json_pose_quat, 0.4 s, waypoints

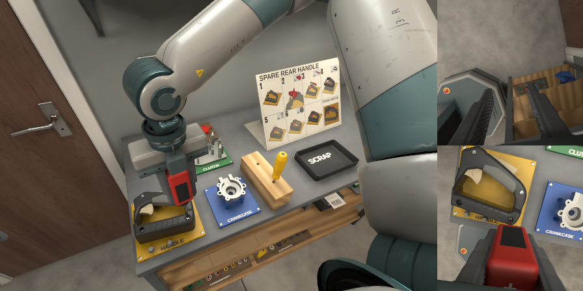R 397 -58 197, -1 -1 -100, 5 -100 1, 42. L 441 328 163, 0 0 -100, 99 -16 0, 51. Base. Head -24 44. Camera 130 -32 595, 65 -29 -70, -41 -91 0
{"right": {"position": [0.397, -0.058, 0.197], "rotation": [0.007, 1.000, 0.026, -0.003], "gripper": 0.042}, "left": {"position": [0.441, 0.328, 0.163], "rotation": [0.000, -0.760, -0.650, 0.000], "gripper": 0.051}, "base": [0.000, 0.000, 0.000], "head": [-0.418, 0.769]}

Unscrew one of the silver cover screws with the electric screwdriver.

{"right": {"position": [0.405, 0.001, 0.222], "rotation": [0.004, 1.000, 0.026, -0.005], "gripper": 0.032}, "left": {"position": [0.441, 0.327, 0.163]}}
